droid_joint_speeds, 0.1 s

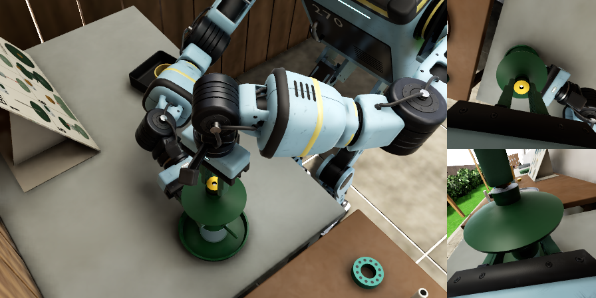R joints 87 -1 -41 50 -83 59 -70, 647 120 85, 7 95 -31, 100 -7 0, 59. L joints 127 14 -83 56 90 -100 -131, 646 121 191, 0 0 -100, 11 -99 0, 28. Torso joints 338. Camera 948 444 889, -42 -42 -80, -73 68 2

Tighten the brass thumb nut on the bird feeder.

[-0.01, 0.00, 0.00, -0.01, 0.00, 0.00, -0.01, 0.60, -0.06, -0.03, 0.10, -0.03, -0.09, -0.06, -1.89, 1.00, 0.005]
